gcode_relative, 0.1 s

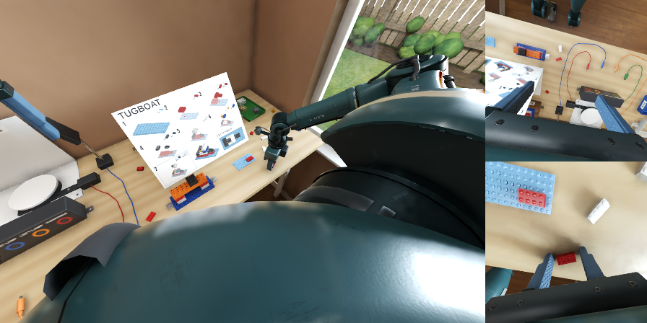R 332 -389 792, -1 -1 -100, 42 -91 0, 46. L 425 143 1171, 0 0 -100, 0 100 0, 110. Base. Head -37 54. Camera 87 -44 1348, 47 -36 -80, -61 -79 0

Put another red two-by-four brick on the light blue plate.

T1 G91 G1 X0.0 Y0.0 Z2.0 A0.0 B0.0 C0.0 S46.8
